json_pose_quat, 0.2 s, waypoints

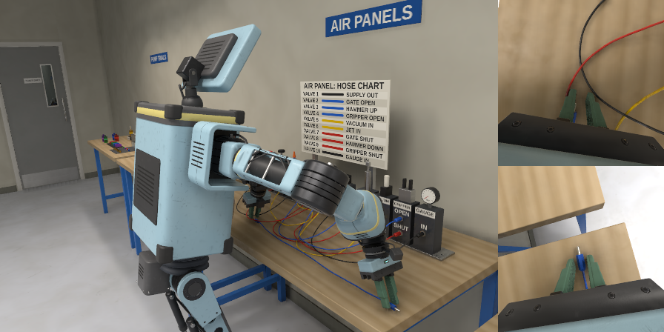R 280 -590 868, -3 -37 -93, -100 4 1, 23. L 339 154 869, 5 38 -92, 99 -12 1, 19. Base. Camera -471 -1133 1471, 51 82 -24, 84 -54 -5
{"right": {"position": [0.280, -0.590, 0.868], "rotation": [0.141, 0.682, -0.706, 0.127], "gripper": 0.023}, "left": {"position": [0.339, 0.154, 0.869], "rotation": [0.126, -0.732, -0.653, -0.149], "gripper": 0.019}, "base": [0.000, 0.000, 0.000]}

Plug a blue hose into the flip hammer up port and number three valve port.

{"right": {"position": [0.280, -0.589, 0.867], "rotation": [0.140, 0.682, -0.706, 0.127]}, "left": {"position": [0.339, 0.154, 0.867], "rotation": [0.125, -0.732, -0.653, -0.149], "gripper": 0.028}}
